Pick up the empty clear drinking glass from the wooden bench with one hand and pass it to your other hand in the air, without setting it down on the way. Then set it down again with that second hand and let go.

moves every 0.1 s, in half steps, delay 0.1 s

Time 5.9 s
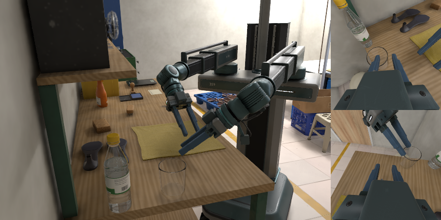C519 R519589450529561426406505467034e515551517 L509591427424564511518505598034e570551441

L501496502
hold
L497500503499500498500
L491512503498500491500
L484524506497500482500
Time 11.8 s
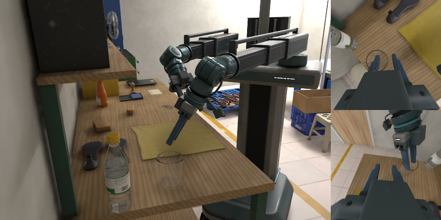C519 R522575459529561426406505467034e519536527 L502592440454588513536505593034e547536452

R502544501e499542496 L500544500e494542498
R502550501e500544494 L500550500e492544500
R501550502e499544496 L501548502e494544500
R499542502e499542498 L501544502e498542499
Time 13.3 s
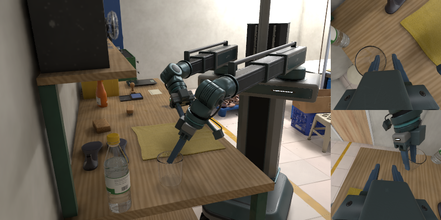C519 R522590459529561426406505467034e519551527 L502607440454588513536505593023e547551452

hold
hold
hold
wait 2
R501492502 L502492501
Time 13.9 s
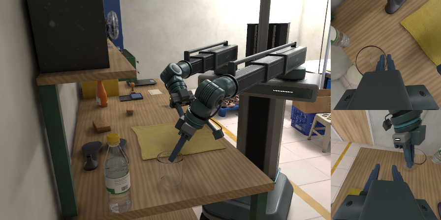C519 R522590459529561426406505467034e519551527 L502607440455588513536505593007e547551452

R501480502e500484500 L502480501e499484498
R501464502e501468498 L499462502e499468498
R502450501e498458499 L499448502e502458499
R502442501e498456501 L502438501e507456498
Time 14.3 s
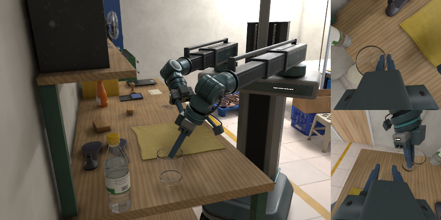C519 R522584459529561426406505467034e519545527 L501601440454588513536505593007e547545451

R501440502e497456503 L502438501e509456497
R501444502e499458502 L502442501e502458499
R502450501e499458498 L501444502e500458500
R502458501e500458494 L501452502e496458501
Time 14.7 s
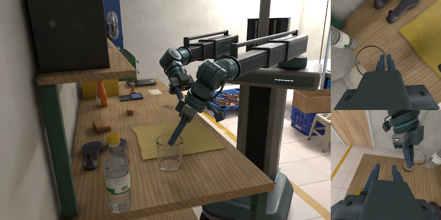C519 R522573459529560426406505467034e519535527 L501590440453587513535505593007e547535451

R501472502e502470494 L501468502e491470502
hold
R502498501
hold
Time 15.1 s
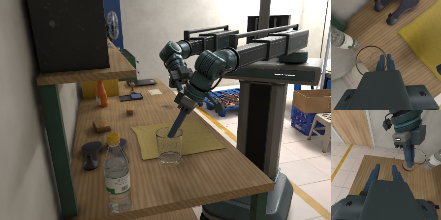C519 R522570459529561427406505467034e519531527 L501587440454588513536505593007e547531452

hold
L502494501
L512494508
L530494519500504500500
L548494533498508499500
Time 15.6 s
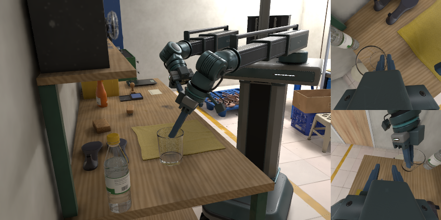C519 R522570459529561427406505467034e519531527 L504587442455588514537504593007e549531453

L564494544498510499500
L574494552500510500500
L576494552500510500500
L572496551500510500500
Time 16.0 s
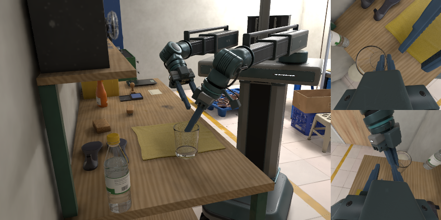C519 R522570459529561427406505467034e519531527 L519587452456588517544505590007e563531462

L572496551500512500500
L568496545498510499500
L556496538498508499500
L536496525500506500500
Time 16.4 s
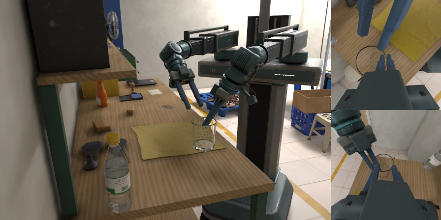C519 R522570459529561427406505467034e519531527 L534587462457588520550505586007e576531470

L516496511
L503496503
hold
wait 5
R502506494505500504500
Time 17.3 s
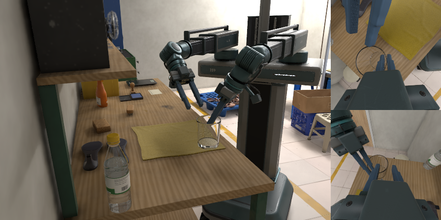C519 R522570459529562427406505467034e519531527 L535587463457588521551505586007e577531471

R505516485509498505500
R508520473513498504500
R507526469517500505500
R506532475520500508500
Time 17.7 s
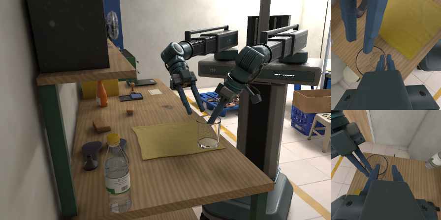C519 R523575454527570434406505467034e520531517 L535587463457588521551505586007e577531471

R505538485526498510500
R507538490528498511500
R505534489528498511500
R505528491524498509500
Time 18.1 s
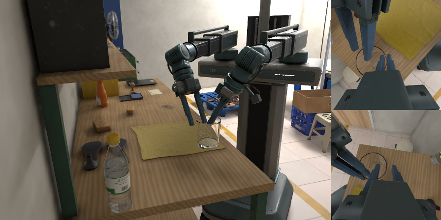C519 R524585450521585452406505466034e523531505 L535587463457588521551505586007e577531471

R504518493519500508500
R503508497
hold
R501496502500500500500
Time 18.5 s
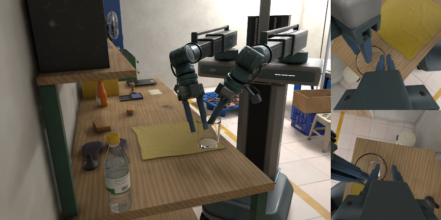C519 R525587449519588457406504467034e525531499 L535587463457588521551505586007e577531471

R501496502500500500466
hold
hold
hold
hold
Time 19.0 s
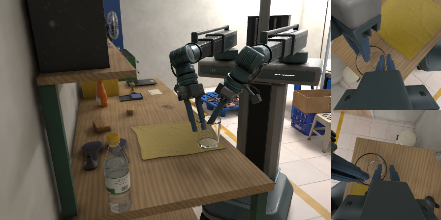C519 R525587449519588457406505467007e525531499 L535587463457588521551505586007e577531471

hold
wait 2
L501498502500500500527
hold
hold
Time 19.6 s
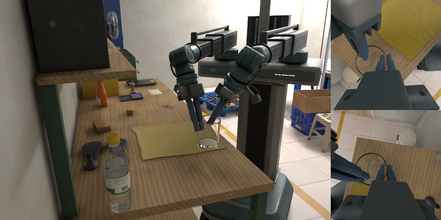C519 R525587449520588458406505467007e524531499 L535587463457588521551505586007e577531471

hold
hold
hold
hold
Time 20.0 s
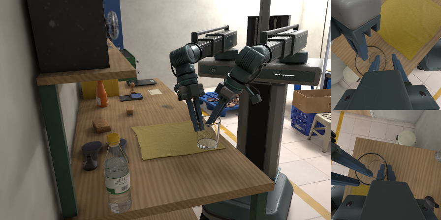C519 R525587449519588457406504467007e525531499 L535587463458588521551505586034e577531471

hold
L502492501503500505500
L506482500507500512500
L511472497511500520500
L514460494515502525500
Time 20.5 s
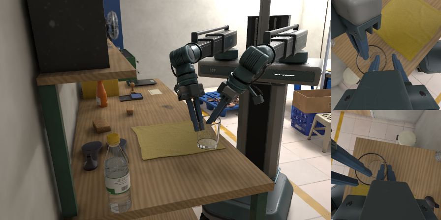C519 R525587449519588457406504467007e525531499 L537584463451583525551505586034e582531469

L517452491517502528500
L522448490516502530500
L526448489515502527500
L529456486515502521500
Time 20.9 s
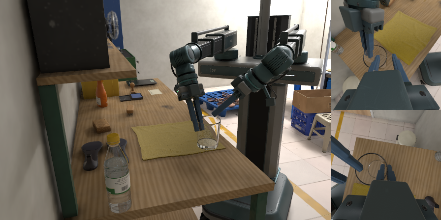C519 R525587449519588457406504467007e525531499 L541574460435567535551505586034e594531461

L522468488509500513500
L510484495504500507500
hold
L499496504500500500500
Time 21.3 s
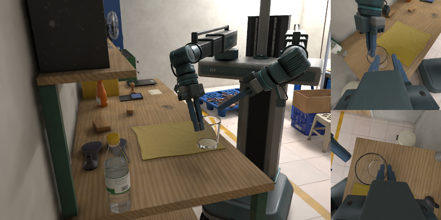C519 R525587449519588457406504467007e525531499 L544570458431562538551505586034e598531458

hold
R501500502 L501502502
R501512502e496516499 L502514501e501516498
R499528502e497532497 L501528502e499532498
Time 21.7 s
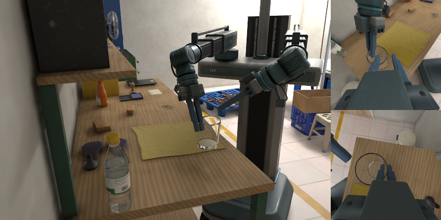C519 R525589449519588457406504467007e525533499 L544572458431562538551505586034e598533458

R499542502e497540495 L499542502e498540501
R501552502e500544492 L499552502e496544501
R501552502e500544492 L501552502e496544501
R499548502e497542495 L501546502e498542499
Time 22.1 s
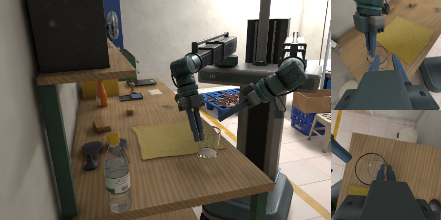C519 R525600449518589459406504467007e525543498 L544584458432563537551505586034e598543458

R501546502e497542497 L499542502e499542498
R501538502e497542503 L499536502e503542497
R501522502e494530505 L501520502e503530497
R499504502
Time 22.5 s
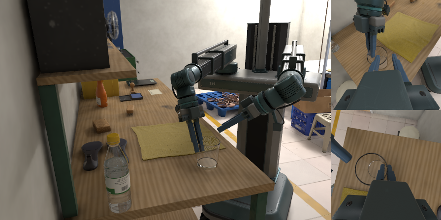C519 R525607449519588457406504467007e524551499 L544590459431562538551505586034e598551458

hold
hold
hold
R499496502500500500527
hold
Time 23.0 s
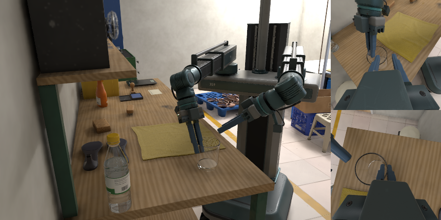C519 R525607449519588457406505467007e524551499 L544590459431562538551505586034e598551458

hold
hold
hold
hold
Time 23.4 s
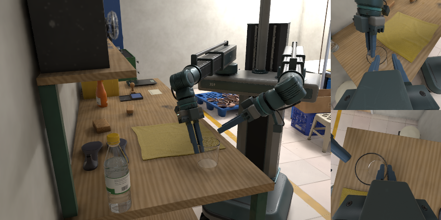C519 R525607449520588457406505467029e524551499 L544590459431562538551505586034e598551458

hold
hold
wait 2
R502492501 L502494501
R502482501e500486500 L502484501e501486498
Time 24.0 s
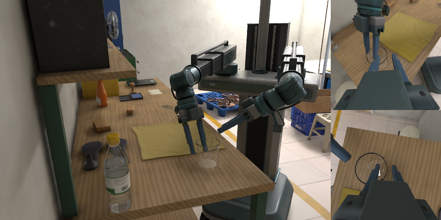C519 R525607449520588457406505467034e524551499 L544590458431562538551505586034e598551458

R501468502e500472500 L499468502e500472500
R499454502e499462502 L499454502e501462498
R499444502e498456506 L501444502e503456497
R499438502e498456508 L501440502e505456497
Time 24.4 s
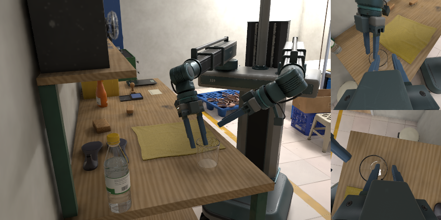C519 R525597449520588456406505467034e524543499 L544580458430561538551505586034e599543458

R501440502e498458506 L499442502e503458497
R501444502e499458502 L499446502e501458498
R502444501e500458500 L502448501e501458498
R502446501e500458500 L501450502e501458498
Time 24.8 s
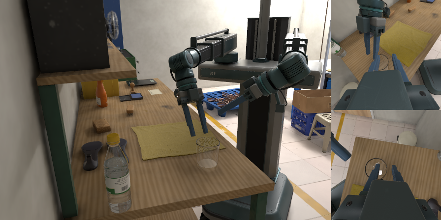C519 R525588449520587456406505467034e524533500 L544571458430560538551505586034e599533458

R501444502e500458500 L501448502e501458498
R499446502e500458500 L499448502e501458498
R499452502e501458496 L499456502e496458499
R501466502e502466492 L499468502e496466501
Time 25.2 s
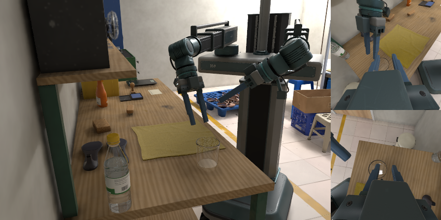C519 R525578449520588457406505467034e524523499 L544561458431561538551505586034e599523458

hold
R500496500
hold
hold
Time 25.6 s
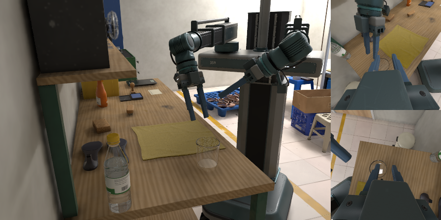C519 R525577449519588458406505467034e524521499 L544560458431562538551505586034e598521458

L501496502
hold
hold
hold
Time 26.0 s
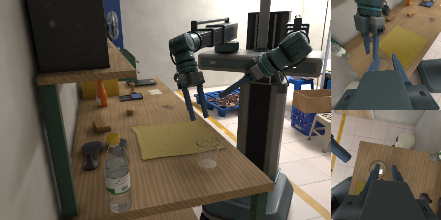C519 R525577449520588457406505467034e524521499 L544560458431562538551505586034e598521458

hold
hold
hold
hold
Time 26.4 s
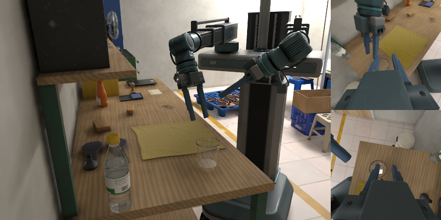C519 R525577449520588457406505467034e524521499 L544560458431562538551505586034e598521458

done
